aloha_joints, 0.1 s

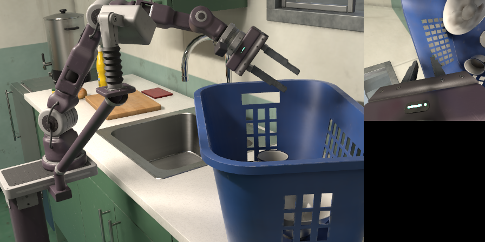R joints 50 27 15 79 -32 22 -64, 555 -453 502, 58 -58 -57, -45 36 -82, 40. Camera -213 -1277 793, 47 82 -33, 86 -51 -6
[0.865, 0.468, 0.264, 1.386, -0.557, 0.385, -1.123, 0.36]

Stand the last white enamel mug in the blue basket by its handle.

done
